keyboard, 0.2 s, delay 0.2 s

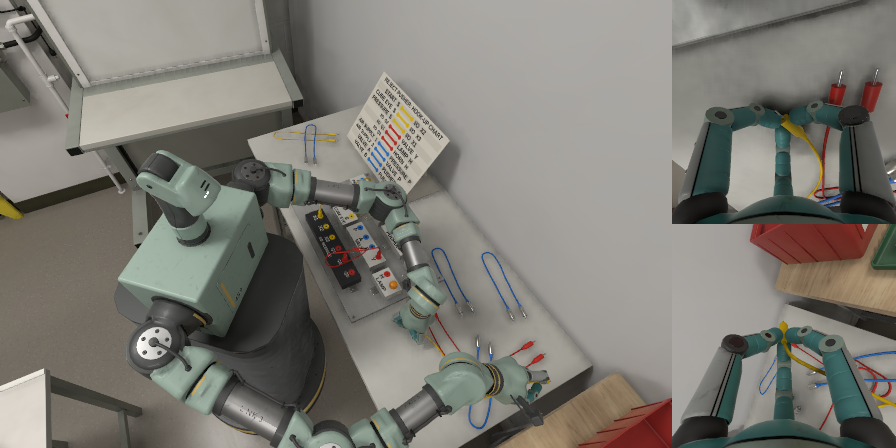R 446 855 174, 86 50 8, -50 87 -4, 5, tips 0 -10 146, 9 5 146, -9 5 146. L 224 1054 362, 0 100 0, 72 0 70, 9, tips 0 15 132, 9 -6 130, -9 -7 130. Base. Camera 1044, 0 82 57, 100 0 0

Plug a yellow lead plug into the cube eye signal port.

R> a4 r8 w2 i1 e1 j1 x5 L> a1 r35 w2 x9 thumb 0 -1 0
